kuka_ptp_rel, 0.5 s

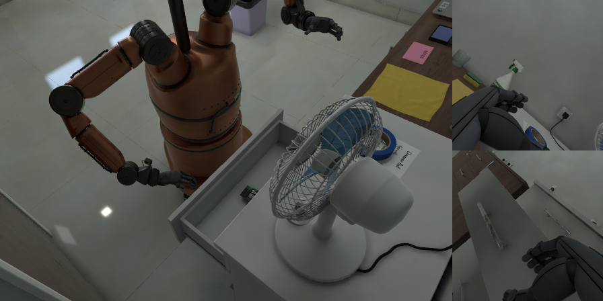R joints 107 78 44 102 11 36 -143, 286 -351 87, 39 35 -85, 66 54 52, 45, tips 13 10 104, 17 68 105, 3 68 105, -10 68 102. L joints 24 24 -4 140 -53 -82 87, 458 184 493, 48 -87 13, -87 -49 -7, 81, tips 13 10 103, 18 -89 104, 3 -89 105, -11 -90 102. Torso joints 9. Camera 867 -706 1094, -44 44 -78, 76 65 -7

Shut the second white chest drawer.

R: PTP_REL {A1 -1.36, A2 0.59, A3 0.21, A4 -1.03, A5 0.19, A6 -0.39, A7 0.56}
R: GRIP(44.7)
L: PTP_REL {A1 -0.02, A2 0.04, A3 0.01, A4 -0.05, A5 0.04, A6 0.04, A7 0.01}
